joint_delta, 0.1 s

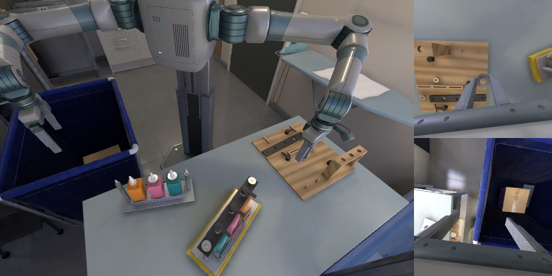R joints 83 57 -91 108 -96 85 -84, 565 -339 230, 0 0 -100, -70 -71 0, 128. L joints 90 106 -110 117 80 -72 68, 305 621 179, 0 0 -100, 81 -58 0, 36. Torso joints 860. Base. Camera 865 381 789, -64 -20 -74, -30 95 1

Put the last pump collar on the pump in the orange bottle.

L509439541551513448609494 B500500500
